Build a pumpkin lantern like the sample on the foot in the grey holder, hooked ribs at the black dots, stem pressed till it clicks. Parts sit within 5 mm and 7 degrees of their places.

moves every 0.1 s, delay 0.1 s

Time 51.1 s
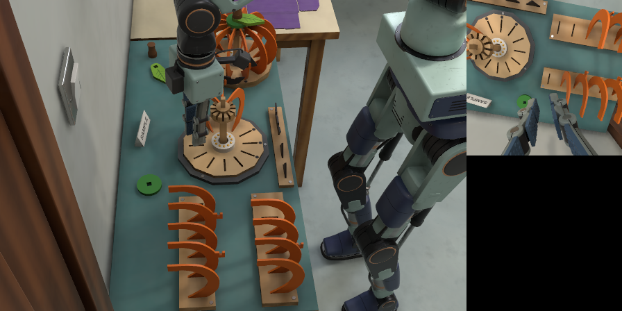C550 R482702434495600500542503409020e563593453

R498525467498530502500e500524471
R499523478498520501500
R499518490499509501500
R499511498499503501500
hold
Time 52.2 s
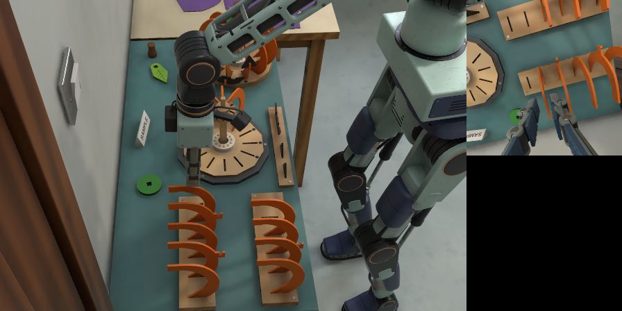C550 R482716421493600500506501400020e561604441

R500524500
R500524500
R500521500
R501516500
R500508500
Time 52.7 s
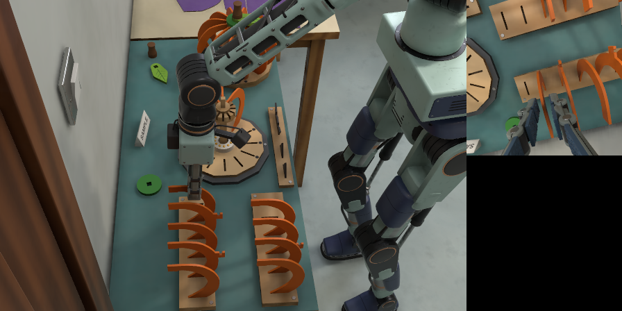C550 R482726421493600500505501400020e558609439

hold
hold
R500500500500500500480
hold
hold
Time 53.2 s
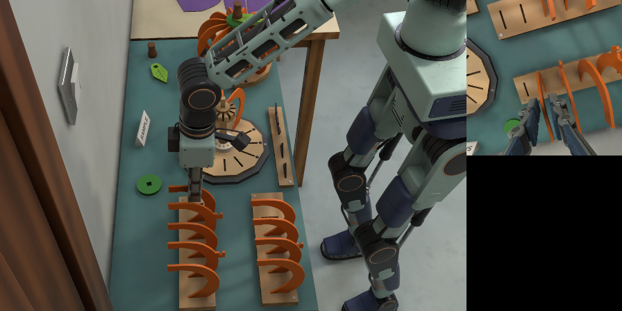C550 R482728421493600500506501400008e558610439

hold
hold
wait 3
R500494500
R500488500
R500483500
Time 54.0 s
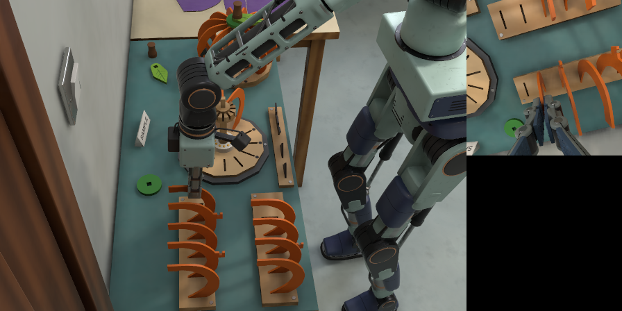C550 R482727421493600500506501400003e558609439

R500483501500499499500
R500485506500492499500
R500488514501484499500e500490510
R500492522501475499500e496489515
R499496528502467498500e491488521
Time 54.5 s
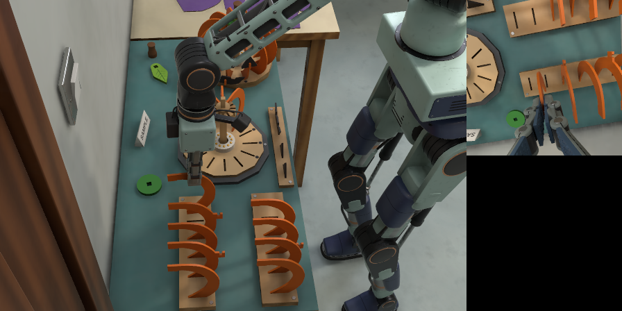C550 R482718425494600500523501403003e559603445

R498498530501464498500e489488524
R498499531501463498500
R499500531501463498500
R499500532501462498500
R499500532501462498500
